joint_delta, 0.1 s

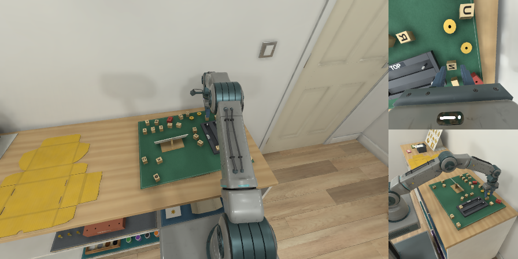R joints 8 61 0 55 0 63 -90, 735 -98 59, 0 0 -100, 99 -14 0, 36. Torso joints 507. Base. Camera 2 134 719, 68 -14 -72, -20 -98 0

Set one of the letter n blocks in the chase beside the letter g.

R498497501508499495497500 B500500500
